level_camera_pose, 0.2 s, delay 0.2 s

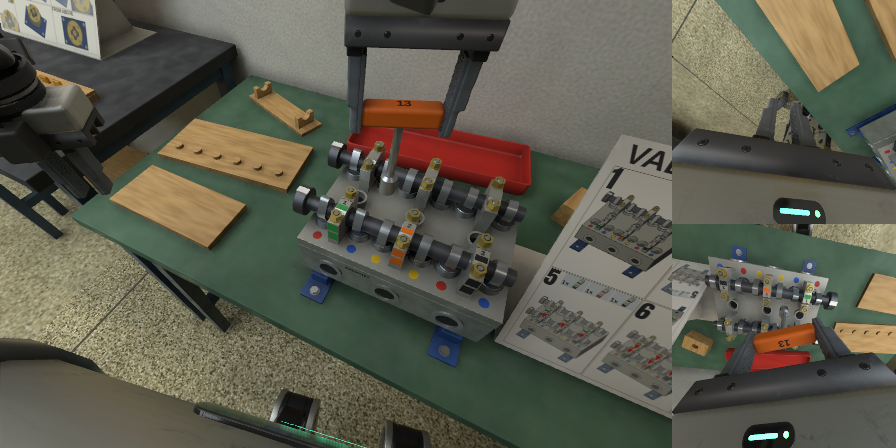R 63 173 254, 0 100 0, -100 0 7, 76. L -323 288 278, 0 100 0, 98 0 19, 20. Base. Head 14 53. Camera 460, 0 80 60, 100 0 0
R516543314500600500400500507076 L419572319500600500598500519020 B500500500 E500500

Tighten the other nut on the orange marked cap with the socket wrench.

R524545310500600500413500451066
